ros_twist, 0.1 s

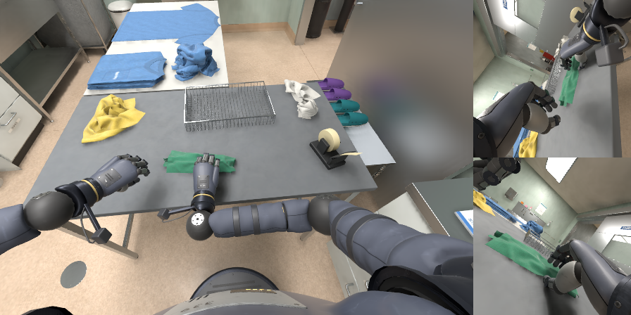R 498 64 867, 71 -6 -70, 70 -6 71, 27, tips 15 26 124, 21 69 125, 4 68 125, -13 69 122, -28 71 109. L 448 246 927, 52 -1 -86, -55 76 -34, 14, tips 15 -32 124, 21 -62 126, 4 -61 125, -12 -62 122, -27 -64 109. Base. Head -6 54. Camera 123 -7 1438, 58 -6 -81, -10 -99 0

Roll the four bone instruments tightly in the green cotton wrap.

right_twist: {linear: {x: 0.016, y: -0.001, z: -0.001}, angular: {x: 0.00, y: 0.00, z: 0.00}}
right_gripper: {position: 0.028}
right_thumb: {thumb_x: 0.000, thumb_y: 0.000, thumb_z: 0.000}
right_index: {index_x: 0.000, index_y: 0.000, index_z: 0.000}
right_middle: {middle_x: 0.000, middle_y: 0.000, middle_z: 0.000}
right_ring: {ring_x: 0.000, ring_y: 0.000, ring_z: 0.000}
right_little: {little_x: 0.000, little_y: 0.000, little_z: 0.000}
left_twist: {linear: {x: 0.000, y: 0.000, z: 0.000}, angular: {x: 0.00, y: 0.00, z: 0.00}}
left_gripper: {position: 0.015}
left_thumb: {thumb_x: 0.000, thumb_y: 0.000, thumb_z: 0.000}
left_index: {index_x: 0.000, index_y: 0.000, index_z: 0.000}
left_middle: {middle_x: 0.000, middle_y: 0.000, middle_z: 0.000}
left_ring: {ring_x: 0.000, ring_y: 0.000, ring_z: 0.000}
left_little: {little_x: 0.000, little_y: 0.000, little_z: 0.000}
cmd_vel: {linear: {x: 0.000, y: 0.000}, angular: {z: 0.00}}
head: {pan: 0.00, tilt: 0.00}
